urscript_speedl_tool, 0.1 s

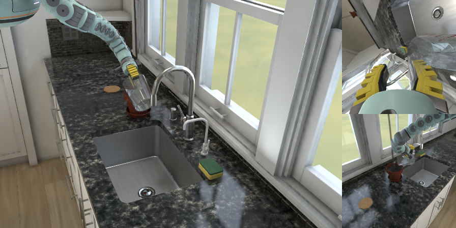R -139 588 1374, 43 47 -77, 3 85 53, 47. Camera 1074, 2 48 88, 100 -4 0

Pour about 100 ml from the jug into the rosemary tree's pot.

speedl(in_tool([0.003, -0.006, -0.026, 0.30, -0.07, 0.00]), a=5)
rq_move(144)
